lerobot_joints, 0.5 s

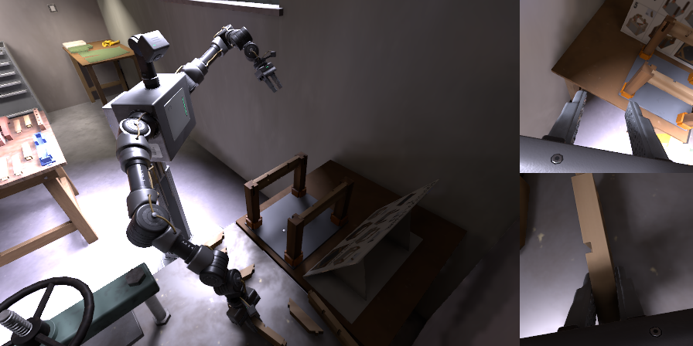R joints 60 62 -97 60 -29 -10 -63, 559 -666 836, 43 -22 -88, -47 -88 0, 20. L joints 131 52 -104 120 -63 0 -42, 561 256 1316, 62 -29 -73, -42 -91 0, 45. Torso joints 843. Base. Camera 656 -1020 1801, -12 77 -63, 99 13 -4
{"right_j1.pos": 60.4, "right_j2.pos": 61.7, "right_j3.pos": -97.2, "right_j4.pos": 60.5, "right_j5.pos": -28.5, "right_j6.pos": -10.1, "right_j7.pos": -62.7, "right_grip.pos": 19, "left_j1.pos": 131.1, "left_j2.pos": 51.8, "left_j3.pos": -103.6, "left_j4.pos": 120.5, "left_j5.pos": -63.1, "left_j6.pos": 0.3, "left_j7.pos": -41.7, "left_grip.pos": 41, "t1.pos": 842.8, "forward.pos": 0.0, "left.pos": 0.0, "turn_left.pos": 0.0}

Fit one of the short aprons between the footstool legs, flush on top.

{"right_j1.pos": 64.6, "right_j2.pos": 66.6, "right_j3.pos": -95.6, "right_j4.pos": 71.9, "right_j5.pos": -34.6, "right_j6.pos": -16.2, "right_j7.pos": -60.0, "right_grip.pos": 0, "left_j1.pos": 131.2, "left_j2.pos": 51.9, "left_j3.pos": -103.6, "left_j4.pos": 120.6, "left_j5.pos": -63.1, "left_j6.pos": 0.3, "left_j7.pos": -41.7, "left_grip.pos": 41, "t1.pos": 842.8, "forward.pos": -0.1, "left.pos": 0.0, "turn_left.pos": 0.0}
